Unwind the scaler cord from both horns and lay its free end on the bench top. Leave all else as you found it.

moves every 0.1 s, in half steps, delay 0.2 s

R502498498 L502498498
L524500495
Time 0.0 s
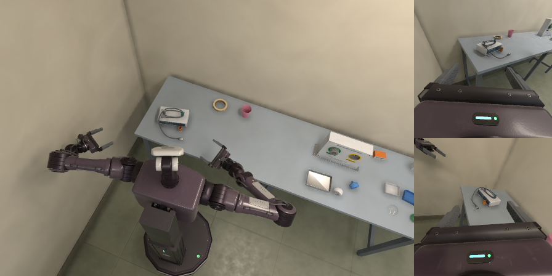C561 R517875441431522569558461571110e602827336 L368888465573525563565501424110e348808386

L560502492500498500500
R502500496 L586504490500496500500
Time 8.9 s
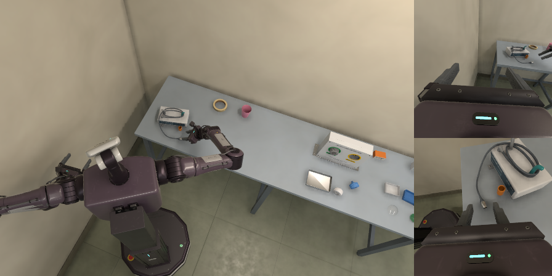C561 R480915483436571530542500591046e545826402 L343870421524526594597501475110e299790325

R478550505
R485540505502502501500
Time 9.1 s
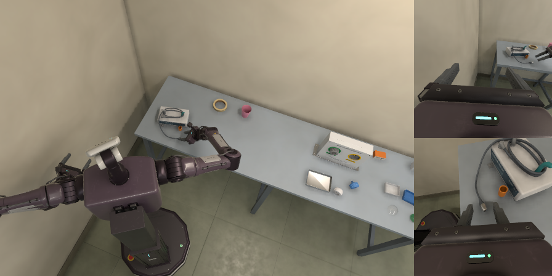C561 R477921485436571530543500590046e542832404 L343870421524526594597501475110e299790325

R492530502
R496514500
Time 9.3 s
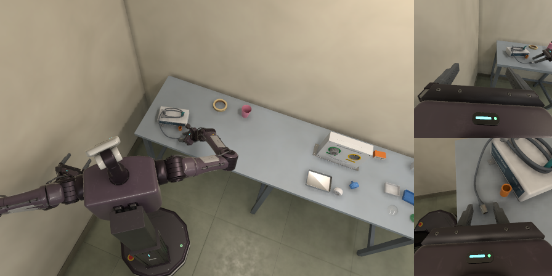C561 R474927486436571530543500590046e539836405 L343870421524526594597501475110e299790325

hold
hold
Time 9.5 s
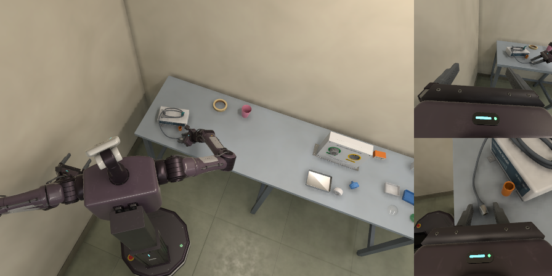C561 R474930486436570531544500590046e538837405 L343870421524526594597501475110e299790325

R501498498500500500460
R501500498500500500460
R501500498500500500460
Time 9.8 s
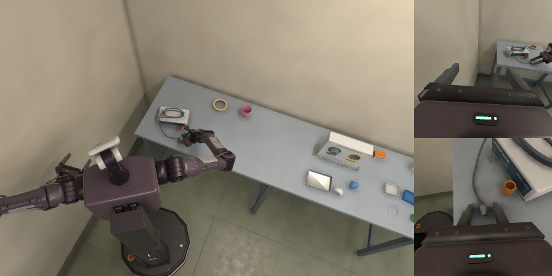C561 R474930486436571531544500590046e539837405 L343870421524526594597501475110e299790325

hold
R499498497500500500460
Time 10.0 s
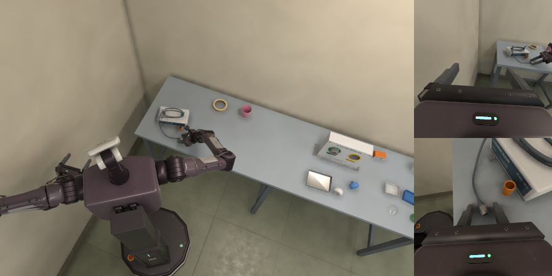C561 R474930486436571531544500590042e538837405 L343870421524526594597501475110e299790325

R499498497500500500472
R501498498
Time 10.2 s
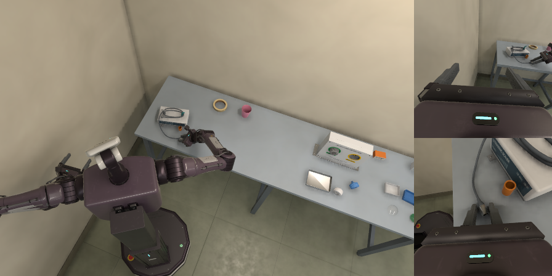C561 R474930486436571531544500590016e538837405 L343870421524526594597501475110e299790325

hold
hold
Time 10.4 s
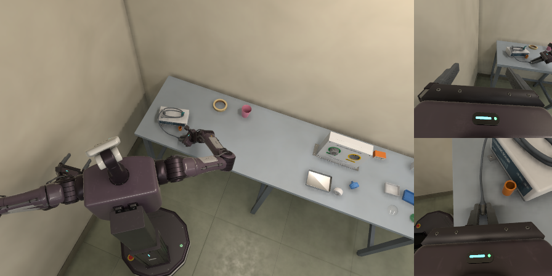C561 R474930486436571531544500590015e538837405 L343870421524526594597501475110e299790325

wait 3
R490468501
R479434504500498500500
R468412506500496500500
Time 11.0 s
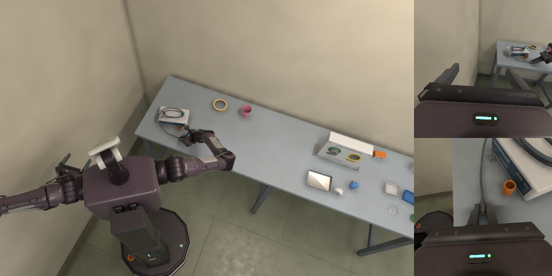C561 R473929486436571531544500590015e539836405 L343870421524526594597501475110e299790325

R456400511500496500500
R446400516500496500500
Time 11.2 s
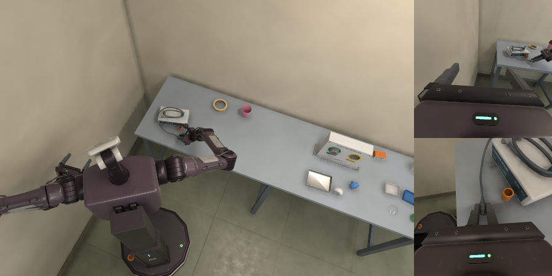C561 R471921487436571530543500590015e541832405 L343870421524526594597501475110e299790325

R437404522500494500500
R429412532500494500500
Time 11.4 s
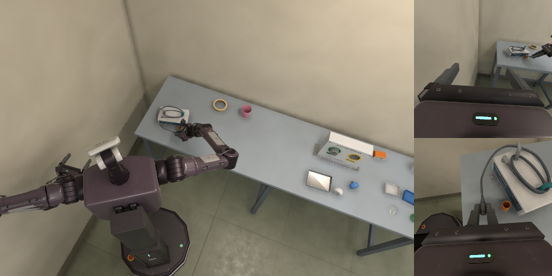C561 R465909489436571530542500591015e542829407 L343870421524525594597501475110e299790325

R423418542502494501500
R419428549
